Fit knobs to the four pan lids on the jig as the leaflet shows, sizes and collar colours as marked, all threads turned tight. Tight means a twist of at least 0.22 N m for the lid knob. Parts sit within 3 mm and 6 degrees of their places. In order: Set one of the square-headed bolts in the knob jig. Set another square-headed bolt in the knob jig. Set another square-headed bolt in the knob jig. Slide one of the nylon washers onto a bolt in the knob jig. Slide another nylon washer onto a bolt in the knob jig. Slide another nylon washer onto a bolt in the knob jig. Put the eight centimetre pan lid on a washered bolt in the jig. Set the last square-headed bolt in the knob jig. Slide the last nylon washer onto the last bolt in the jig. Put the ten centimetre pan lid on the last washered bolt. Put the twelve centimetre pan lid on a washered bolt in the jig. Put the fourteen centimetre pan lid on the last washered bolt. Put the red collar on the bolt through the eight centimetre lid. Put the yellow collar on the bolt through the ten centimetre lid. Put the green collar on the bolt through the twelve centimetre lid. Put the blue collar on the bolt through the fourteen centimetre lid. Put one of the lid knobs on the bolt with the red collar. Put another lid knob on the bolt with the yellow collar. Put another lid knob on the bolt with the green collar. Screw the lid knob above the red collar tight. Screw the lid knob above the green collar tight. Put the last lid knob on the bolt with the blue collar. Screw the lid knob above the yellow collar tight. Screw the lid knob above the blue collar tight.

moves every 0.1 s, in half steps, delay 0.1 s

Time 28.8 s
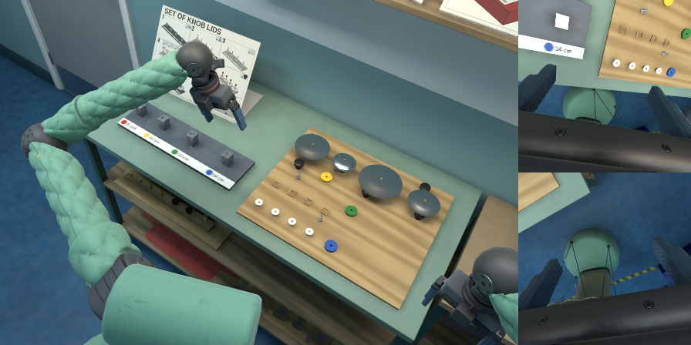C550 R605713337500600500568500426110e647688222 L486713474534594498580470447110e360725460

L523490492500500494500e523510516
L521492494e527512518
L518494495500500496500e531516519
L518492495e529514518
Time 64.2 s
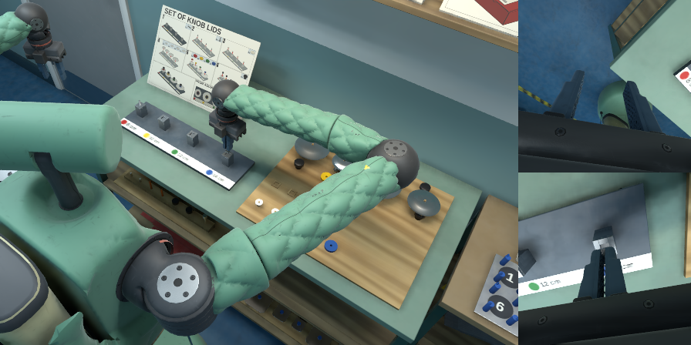C550 R484759494500600500580500440004e583687417 L338738548500600500600500490048e247709463

R500508496
R500510496
R500510496
R500506498
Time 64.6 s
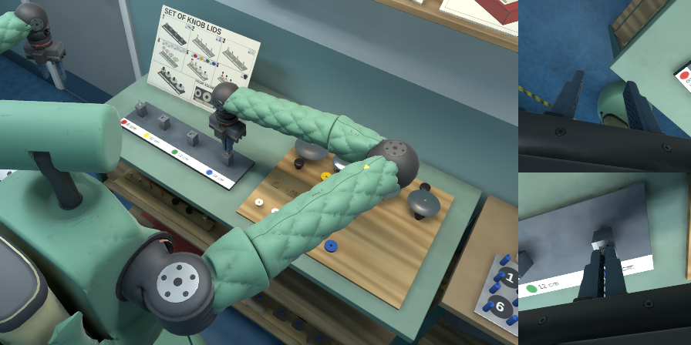C550 R484762494500600500580500440004e583687418 L338738548500600500600500490048e247708463

R500504498
R500506496
R500506496
hold
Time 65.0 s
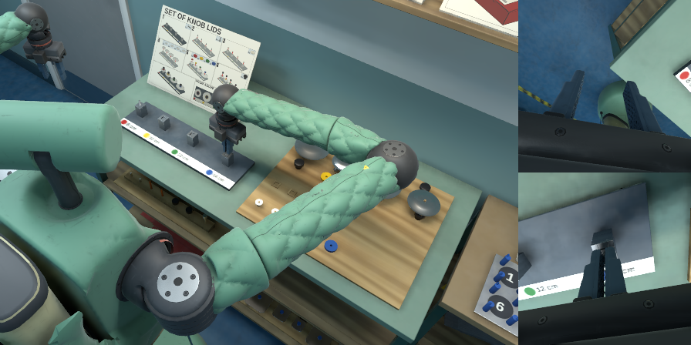C550 R484763494500600500580500440004e583688418 L338738548500600500600500490048e247709463

hold
R500500498500500500516
hold
hold
hold
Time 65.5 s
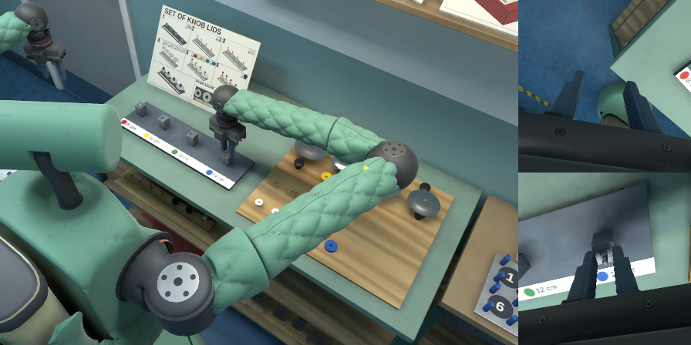C550 R484764494500600500580500440020e583689418 L338738548500600500600500490048e247709463

hold
hold
R500478496
R504460494
R521456484500496500500
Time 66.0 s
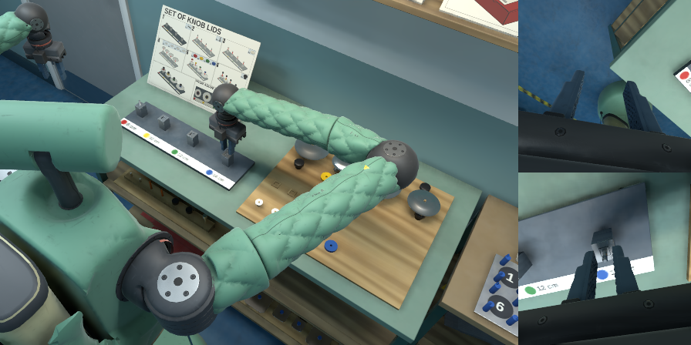C550 R484761494500600500580500440020e583688418 L338738548500600500600500490048e247709463

R541466467500492500500
R564476451500486500500e537490435
R579486438500480500510e545492415
R590490431500478500500
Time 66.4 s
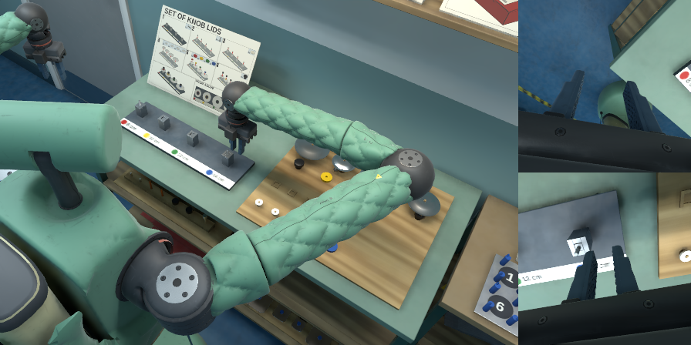C550 R494755486500600500585500447020e589685408 L338738547500600500600500490048e247709463

R592492429500478500500
R592494429500478500500
R592496431500478500500e535508392
R592498431498478498500e531508392
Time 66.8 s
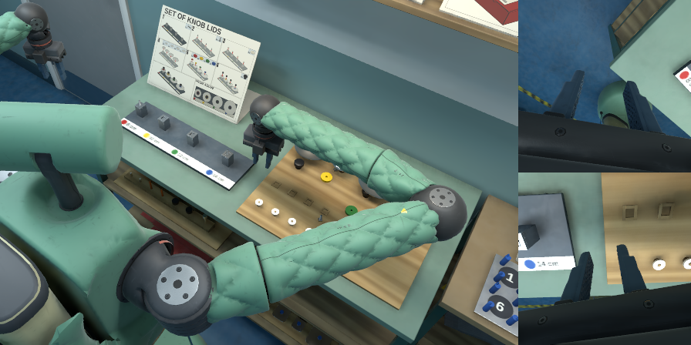C550 R514754472499600501592501461030e600686384 L338738547500600500600500490048e247709463

R590498431498478498500e525508392
R592502429500478500500e519514385
R592502429500478500500e515514383
R592506429500478500500e509514384
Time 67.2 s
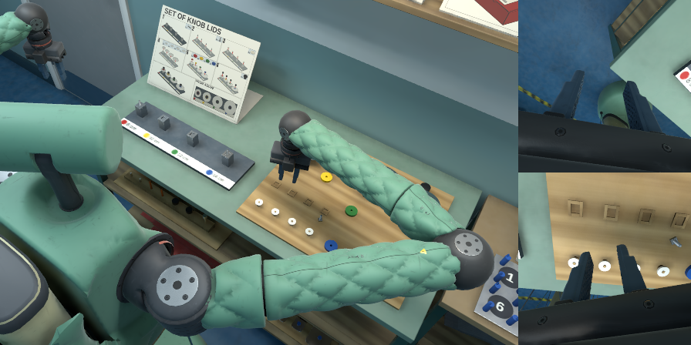C550 R533755458499600501597501477030e606688358 L338738547500600500600500490048e247709463

R590510431500478498500
R579518438498478498500
R566524449498480500500
R547534466500484500500
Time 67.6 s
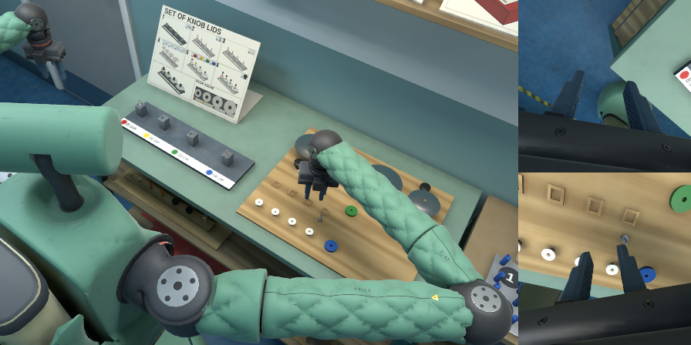C550 R551758444500600500600500493030e607691333 L338738547500600500600500490048e247709463

R532538476500488500500
R513534489
R504528494500498498500
R500520498
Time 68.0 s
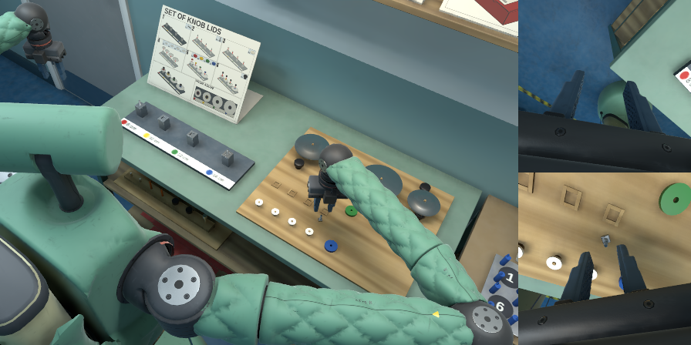C550 R557766440499600500600501501030e606696325 L338738548500600500600500490048e247709463

R500514498
R500510498
R500508498
hold
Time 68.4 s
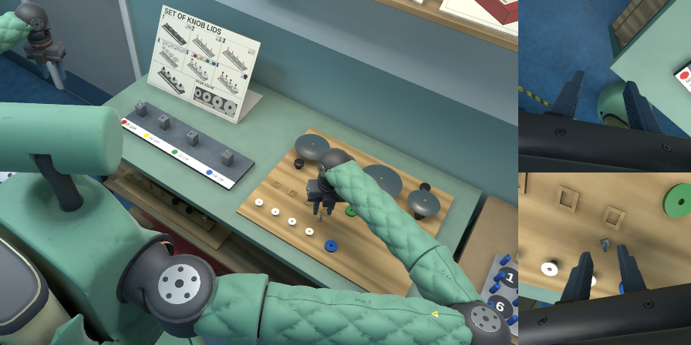C550 R557769440500600500600500501030e606697325 L338738548500600500600500490048e247709463

hold
hold
R500504498e501494508
R502514500
R502522500
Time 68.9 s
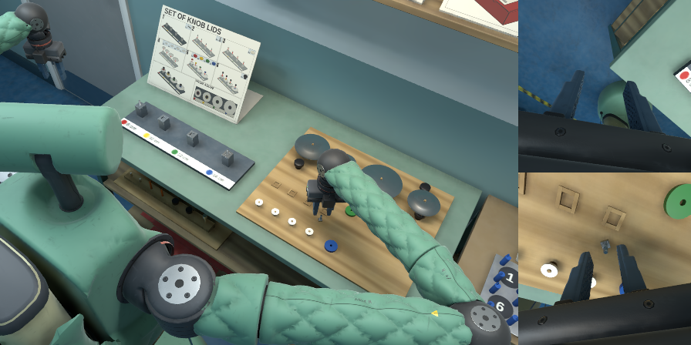C550 R557770441500600500600500501030e606697326 L338738548500600500600500490048e247709463

R500526498
R500520498
R500510498
hold
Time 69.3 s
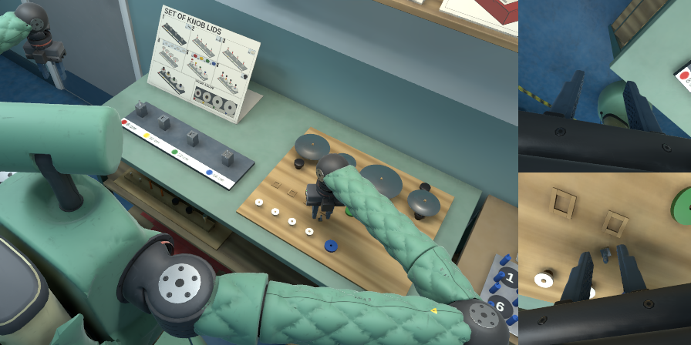C550 R557775441500600500600500501030e606698327 L338738548500600500600500490048e247709463

R500500496
R500498496500500500470
hold
R500498498
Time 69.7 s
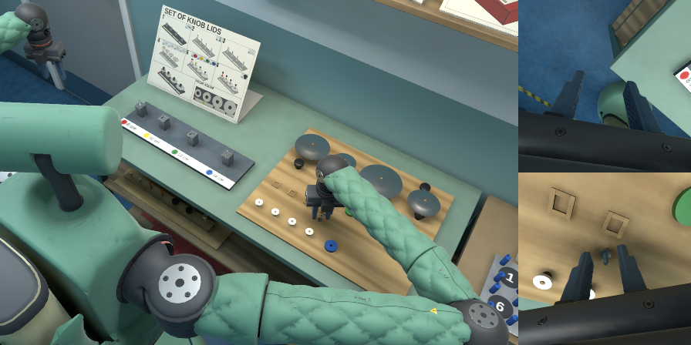C550 R557775441500600500600500501024e606699327 L338738547500600500600500490048e247709463

hold
hold
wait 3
R500486498
R500474498
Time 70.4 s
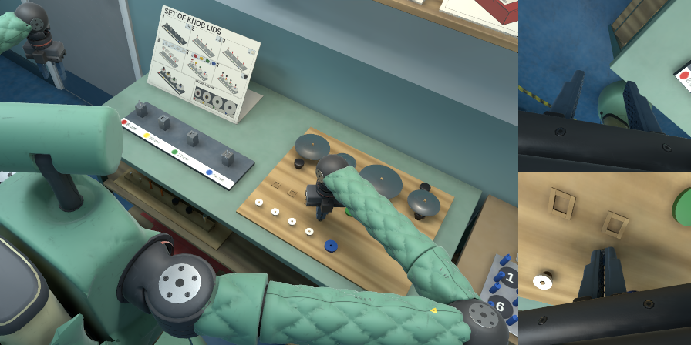C550 R557775441500600500600500501004e606699327 L338738548500600500600500490048e247709463

R500462498500502500500
R498452500500506500500
R490438505500510500500
R477426514500512502500e502470528
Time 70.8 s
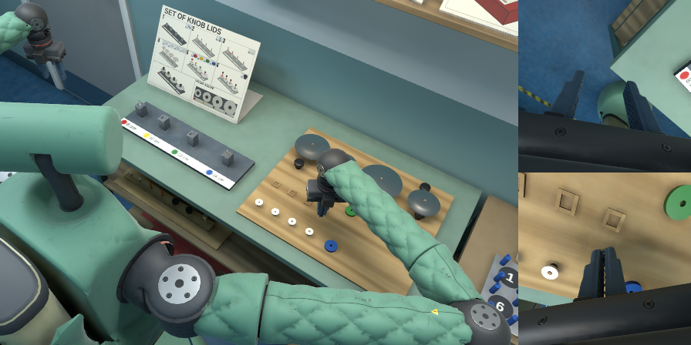C550 R556768441500600500600500499004e606697326 L338738547500600500600500490048e247709463

R460424527500514500500e504464548
R445430540500514500500e504466571
R430442549500514500500e500466594
R421456556500514500500
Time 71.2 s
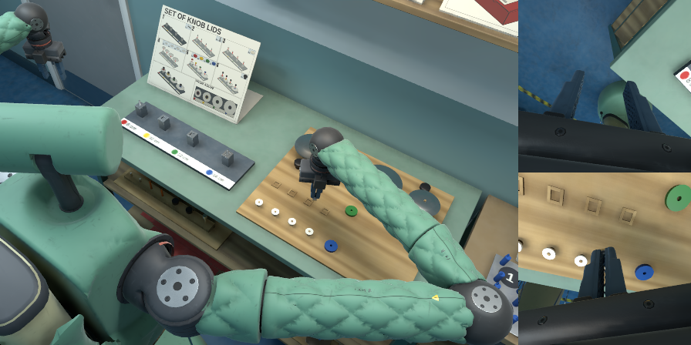C550 R548753447500600500599500489004e607690335 L338738547500600500600500490048e247709463

R417474558500514502500
R415482559500514502500
R415490557502514500500e483482617
R413496559502514500500e476482620
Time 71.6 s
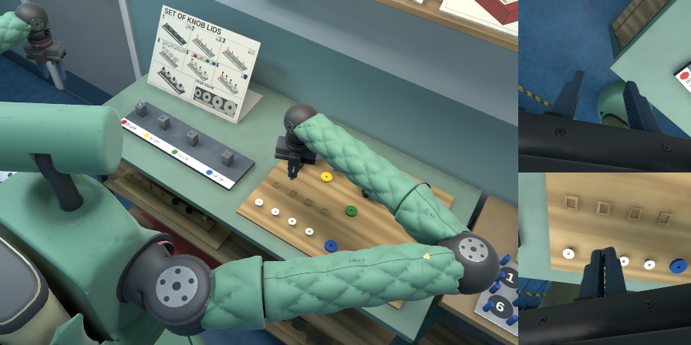C550 R531747459500600499598500478004e605685358 L338738548500600500600500490048e247709464

R411498561502514500500e472486620
R413496561500514500500e466492622
R413496559500514500500e460492619
R413498559502514502500e455494615
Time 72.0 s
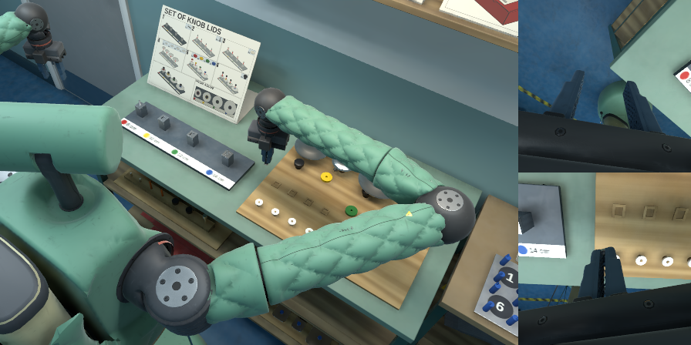C550 R512746473501600499595499468004e599681383 L338738548500600500600500490048e247709463

R413498559502514502500e451494610
R413498561502514500500e447494608
R413498559502514500500e441496606
R413498559502514500500
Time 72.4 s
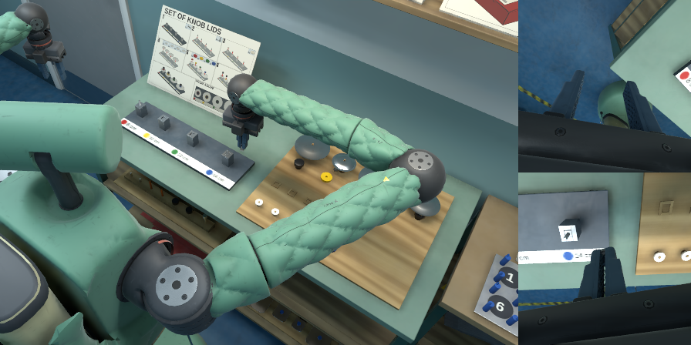C550 R494747486500600500591500459004e589678405 L338738548500600500600500490048e247709463

R415498559502514500500
R415498559500514500500
R413500559500514502500e426502592
R415502559502514502500e423498586
